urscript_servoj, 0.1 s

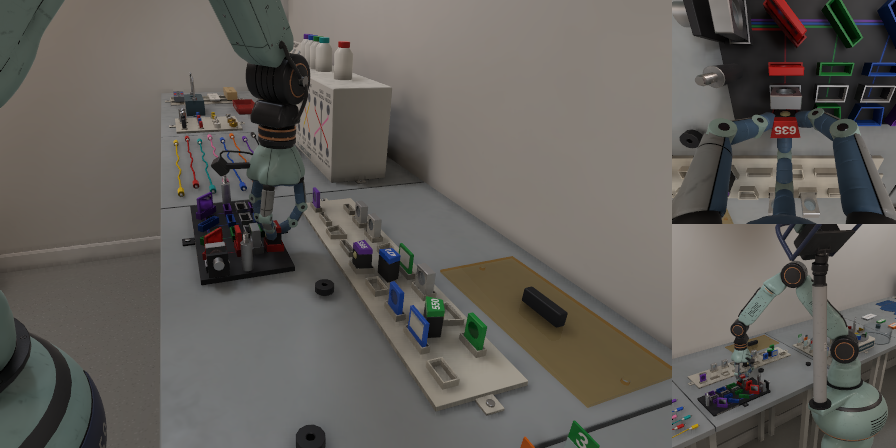R joints -38 28 111 -4 38 -18, 336 286 48, -5 1 -100, 51 86 -2, 18, tips 0 -18 145, 18 11 145, -10 7 143. Torso joints 283. Base. Camera 185 -399 393, 32 84 -43, 94 -35 3
servoj([-0.6624, 0.4911, 1.9332, -0.0718, 0.6558, -0.3179])
rq_move(222)
set_thumb([0.000, -0.018, 0.145])
set_index([0.018, 0.011, 0.145])
set_middle([-0.010, 0.007, 0.143])
set_torso([0.283])
set_base([0.000, 0.000, 0.0000])

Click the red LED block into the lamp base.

servoj([-0.6668, 0.5003, 1.9353, -0.0813, 0.6469, -0.3044])
rq_move(235)
set_thumb([0.000, 0.000, 0.136])
set_index([-0.006, -0.003, 0.131])
set_middle([0.010, -0.005, 0.129])
